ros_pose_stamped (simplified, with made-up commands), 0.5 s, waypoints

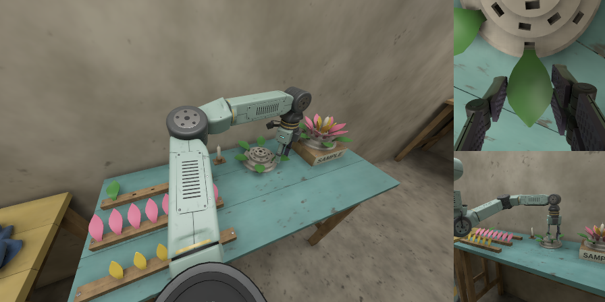R 647 -361 908, -3 -2 -100, 58 -81 -1, 44. Base. Camera 238 -20 1349, 73 -18 -65, -24 -97 0
pose: {position: {x: 0.6473, y: -0.3607, z: 0.9080}, orientation: {x: 0.952, y: 0.305, z: -0.018, w: 0.003}}
gripper: {position: 0.0443}
base: {forward: 0.0000, left: 0.0000, turn_left: 0.000}

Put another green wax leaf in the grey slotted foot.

pose: {position: {x: 0.6476, y: -0.3588, z: 0.9007}, orientation: {x: 0.952, y: 0.304, z: -0.018, w: 0.004}}
gripper: {position: 0.0432}
base: {forward: -0.0003, left: 0.0001, turn_left: 0.000}
